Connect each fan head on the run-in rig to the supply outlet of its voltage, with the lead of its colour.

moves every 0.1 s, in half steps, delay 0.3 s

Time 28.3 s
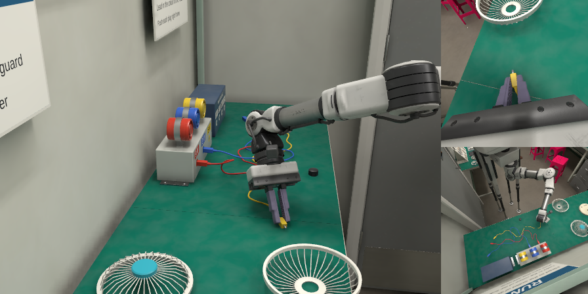C523 R533639473515576437403499475012e585559454

R484442572500524500500
R477454591500540500500
R475468597500554500500
R474480600502562499500
R474486600502566499500
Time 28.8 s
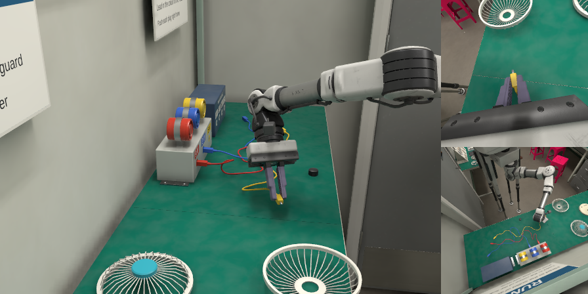C523 R531628484509577436401500487012e584553458

R472492601500568500500
R472494604500568500500
R473498606500566500500
R475500604503566501500
R475502604503568501500e488526510
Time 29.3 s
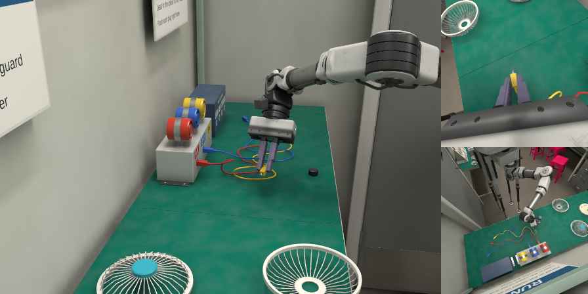C523 R524624510473576441409501542012e580548468

R472502604502568499500e485536507
R472504604500566500500e488524510
R472504604501566502500e491508515
R472506604503568501500
R468508602503566501500
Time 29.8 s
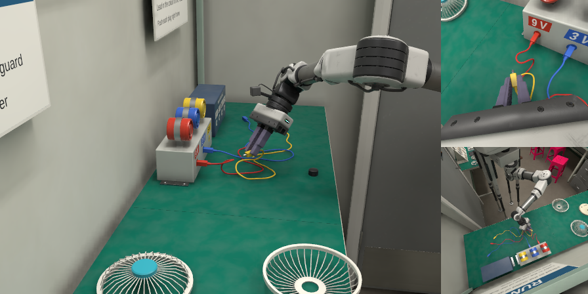C523 R517624536445577466448501586012e576551474

R467510600502560499500
R466514595502550499500
R462516582501534502500
R461520568501520502500
R462520548500510500500
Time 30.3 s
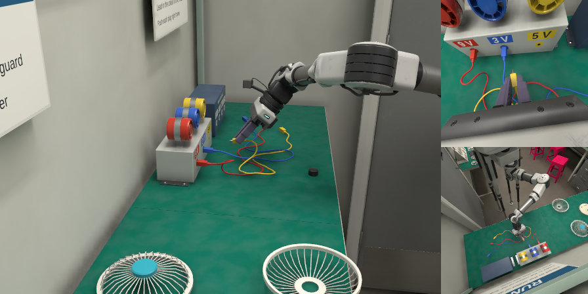C523 R509625563436577500502501600012e573554479

R466520529e490518533
R479512511e496504519
Re499502506
hold
hold
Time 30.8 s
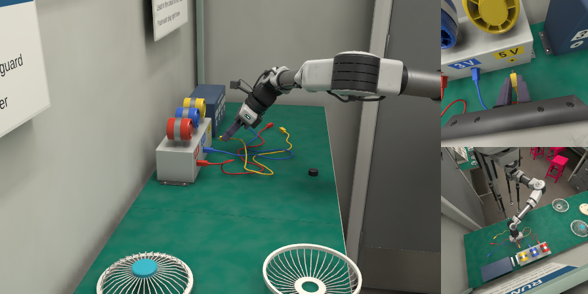C523 R500630576436577509515501599012e569561489

R492502503502500503500
R485502507502500506500
R483502506502498506500
R483500504
R484500501
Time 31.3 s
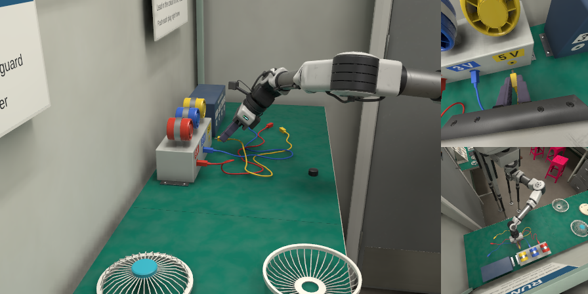C523 R499630577435575510515500599012e569561490

R482500502
R481500503
R481500503
R475500502
R472500504
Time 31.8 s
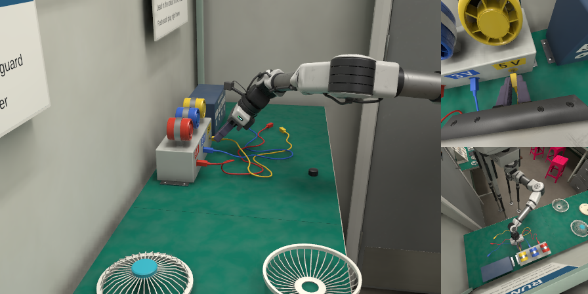C523 R495630578434574510515500599012e568563492

R471500502
R464500504
hold
R464502504
hold
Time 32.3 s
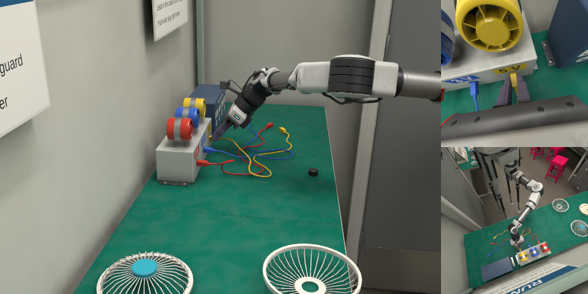C523 R493630578435576509515501599012e568564494

hold
R482502502
R499502498
R503502498
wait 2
R502500499500500500518
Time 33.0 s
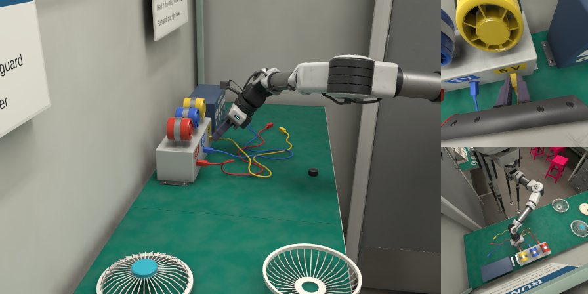C523 R493630578434575509515500599012e568564493

hold
hold
hold
hold
hold
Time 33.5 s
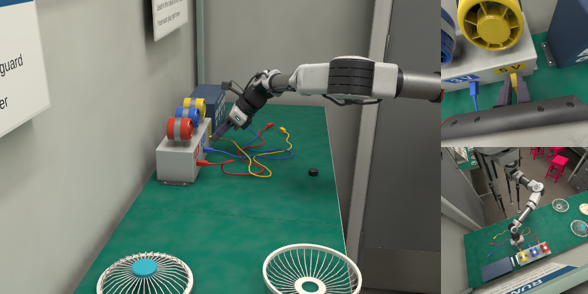C523 R493630578433574510515500599013e568564492

R501498502e500490504
R513482501
R528462503
R547442510499506498500
R560428519499514498500
R570418531499526498500
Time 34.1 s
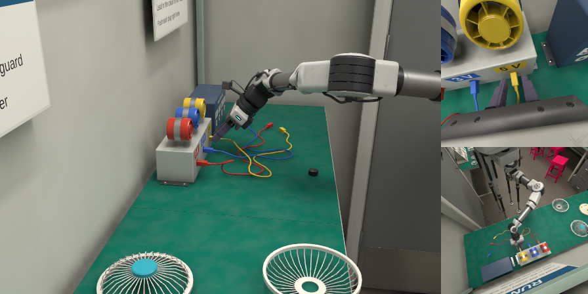C523 R494629578433574510515500599030e569562492

R578416543501538497500
R581420560501546497500e515468479
R583426573501548497500e503498491
R579442589499550498500
R571460602499550498500
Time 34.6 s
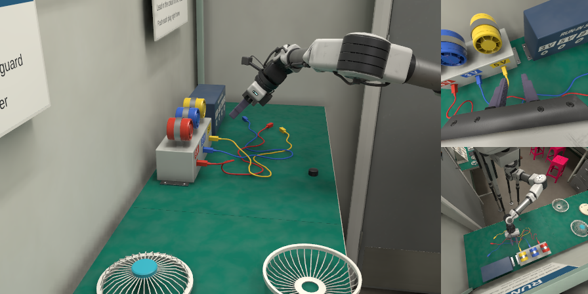C523 R510611584437575521532500595030e572550487

R555488615499550498500
R536516622501550497500
R515548619501550497500
R499568610502548499500
R487578594500542500500
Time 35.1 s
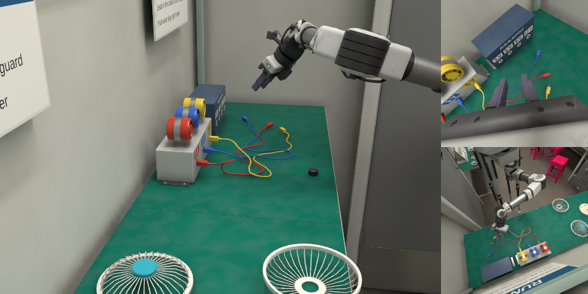C523 R529598607452576544569501573030e571550492

R480582577500536500500
R477576560500524500500
R476570544500514500500
R482556531
R487544520
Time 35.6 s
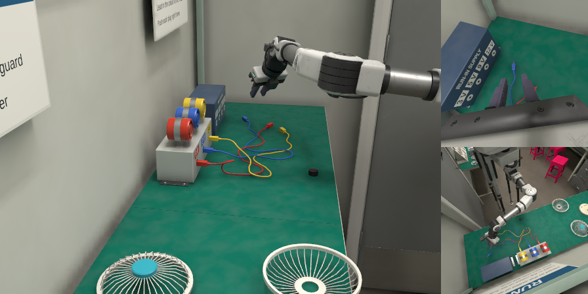C523 R529614634474577559591500540030e567567512

R493524512
hold
hold
hold
R488516515500502500500
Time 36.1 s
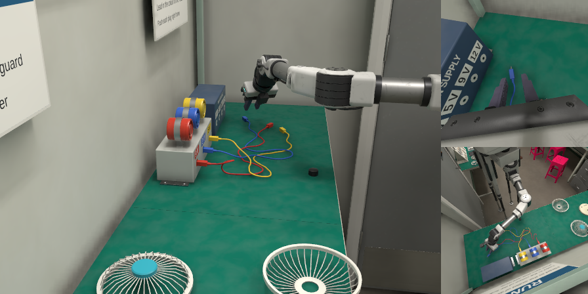C523 R525627641478577560594500535030e568577521

R476534530
R476550532500502500500
R484550522
R490542511
R495532503501500502470
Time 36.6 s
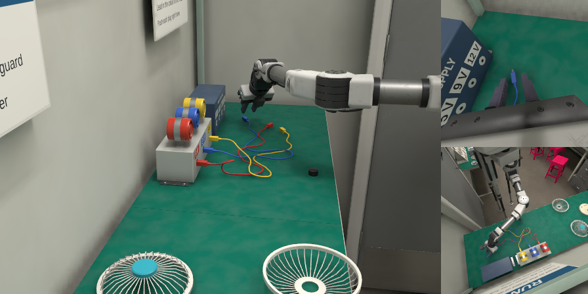C523 R522631645479577560594499534030e569579525

R498518501
R500508500
hold
R500508500
hold
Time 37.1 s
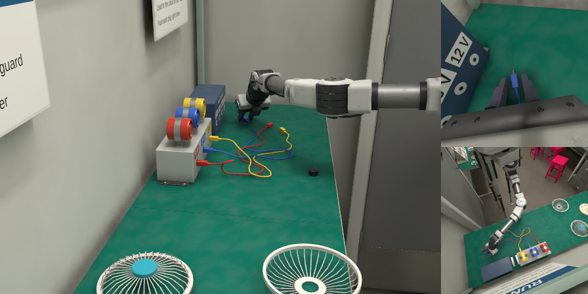C523 R520639647478576561594500533026e570585530

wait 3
R498484497497496499500
R495462489497490499500
R494442475500474500500
R492446458500458500500
R487458439500444500500
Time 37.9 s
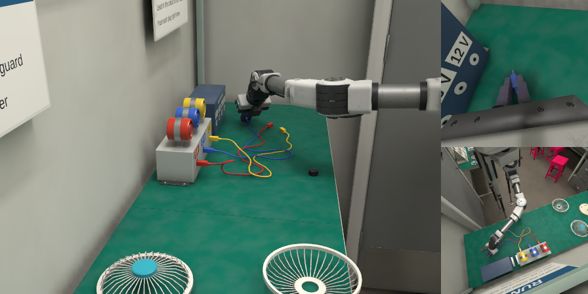C523 R520639647478576561594500534012e570585530

R484472427500436500500
R481482419500432500500
R480490418500430500500
R479498419500432500500
R475502424500436500500
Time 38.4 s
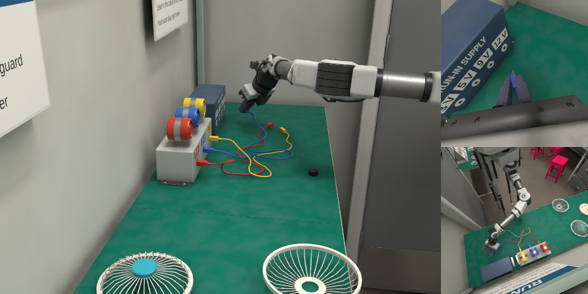C523 R517627635457576548575500567012e568570521

R471508433500444500500
R468514447500456500500
R467518467498474501500
R466518484498488501500
R478512495
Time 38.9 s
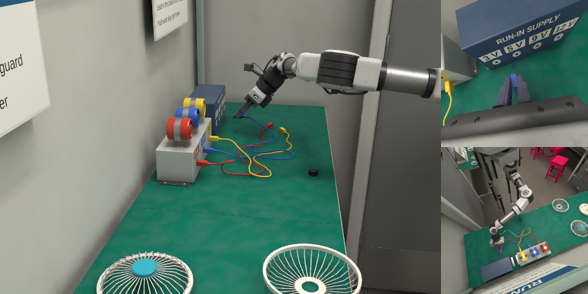C523 R511626615437576518527500596012e568565518

hold
hold
hold
R494504502502500503500
R487504501502500506500
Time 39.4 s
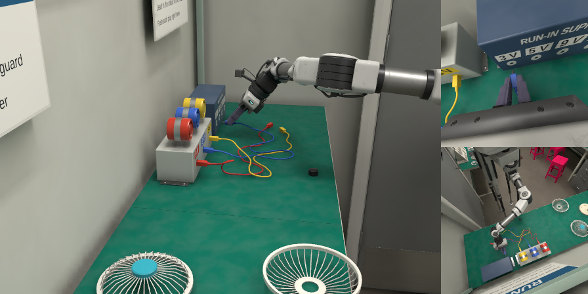C523 R505629611435576509515500599012e568568520

R482504502
R483500504
R483500504
R483500504
R482500502
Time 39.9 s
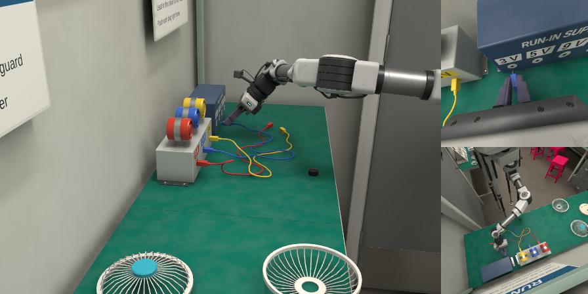C523 R502630611433574510515500599012e568569521

R482500502
R476498504
R472498504
R467498504
R467500504
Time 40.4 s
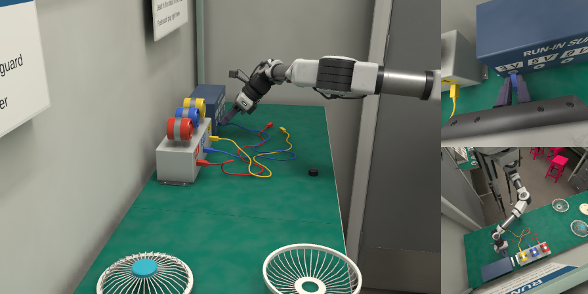C523 R499630612434575510515500599012e568570523

R466500506
hold
hold
R485500503
R502502499
R504502500
